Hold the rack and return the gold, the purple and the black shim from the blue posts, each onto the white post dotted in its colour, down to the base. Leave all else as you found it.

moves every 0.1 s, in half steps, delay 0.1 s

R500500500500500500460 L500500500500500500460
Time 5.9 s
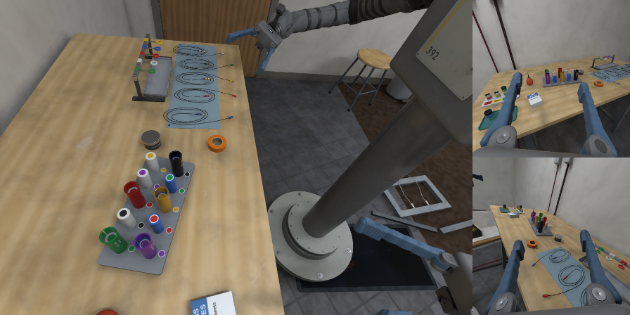C552 R517593422445507417422460548124e630577505 L557582268404507526527522594124e693605280

R498502492501500498460 L497500501492500502460
R491502479502498497460 L496500503476502507460
R480506457505496491460 L488502505447504514500
R467510431506494485460 L481504510418506520500e466528520
R458514410509492480460e402484491 L467504514395508528460e450536525
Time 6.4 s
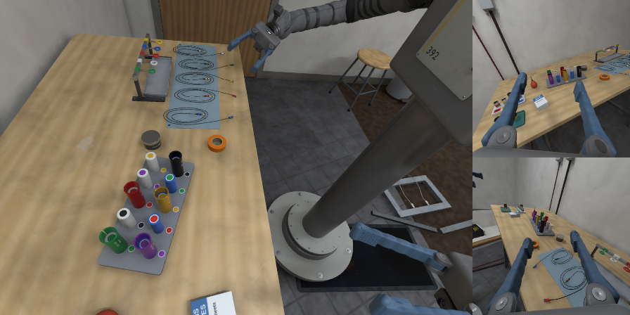C552 R514594417447510416420462546084e627577505 L556582268404507526526543586092e692606281

R455516397510492478460e388490479 L456506521382508530460e438540525
R451520390513490477460 L447506525375510531473e434538520
R451522388513490477460 L442508530372510532500e433534518
R450524389513490477460 L440508530372510532500e432530515
R451526388512490475460 L437510531374510533500e436526512
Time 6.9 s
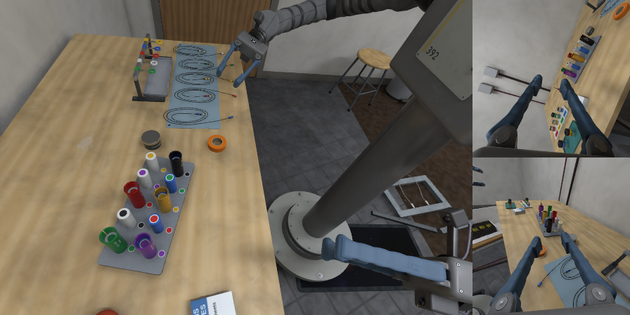C552 R504598393456525414411473537044e602574500 L545583274404507526510599512041e678615286

R451528388514490476460 L434510532374510533500e439522507
R451530388514492476460 L432512531371510534500e442518502
R451534390513492477477 L433512534371508534500e445514497
R453538391513492477500 L432514535372508532500e448510491
R455540397513490477500 L430514534374508533500e449506485
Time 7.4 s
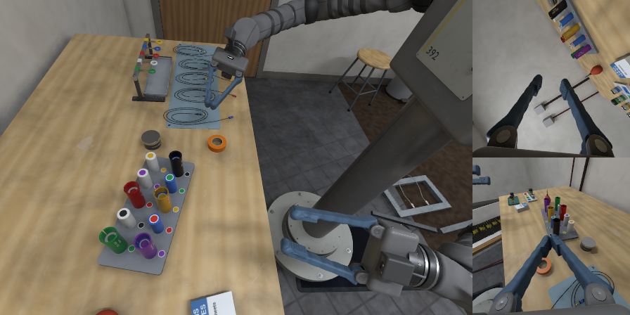C552 R492605367469539414405487528000e576574483 L529586281404507526484563424041e664620288

R458540403512492479500 L430514534374510533500e449504476
R464536420510494483500 L429516533372510532500e451500468
R475530442508496486500 L428516535371510534500e451496461
R486518467 L428518535371508534500
L428520535373508534500
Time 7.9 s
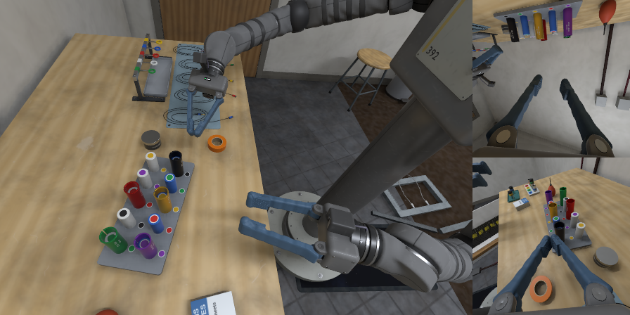C552 R484613349481549415402500522000e560574460 L513589289404507526473465410041e652620283

L427520537374508533500
L427522537374510533500e441480442
L427524537372510532500
L426526534372508532500
R500500500 L426528534373508534500
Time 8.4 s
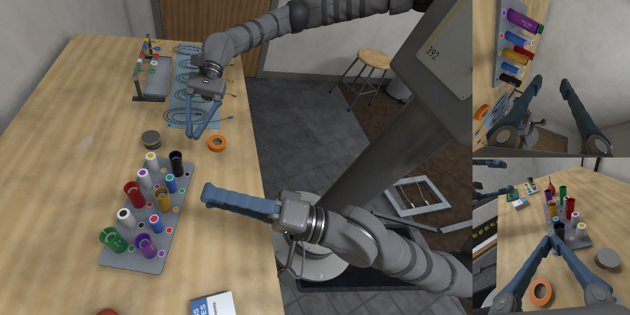C552 R484613348481550415402500522000e559573458 L496594298404507526489402485041e639617271

L425530536373510534500e426472464
L428534535372510532500
L428534535372510532500
L437534531375508531500
L445530524379508531500
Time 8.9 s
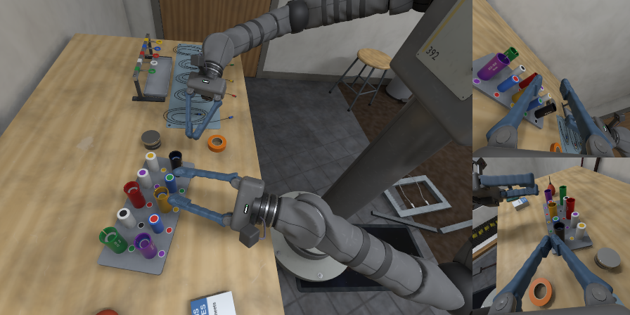C552 R484613348481550415403500522000e559573458 L479601306404507526515435575041e622610263

L460524519399508526500
L473516512425506520500
L486510508456504512500
L495506504481502505500
hold
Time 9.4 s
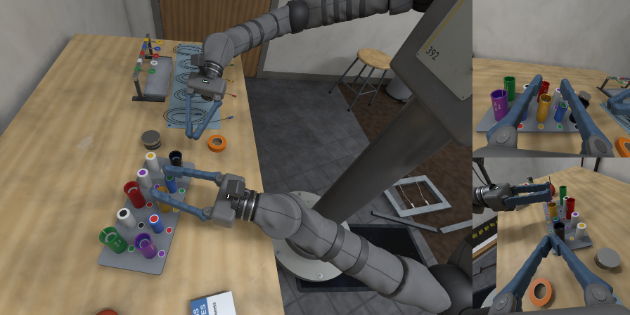C552 R484613348481550415403500522000e559573458 L472606310404506526525495597041e612606261

hold
R498502499 L500500500499500497500
R497514494 L498502499498498495500
R495530484 L496504500499498490500
R493556471 L491508500496494482500e477482487
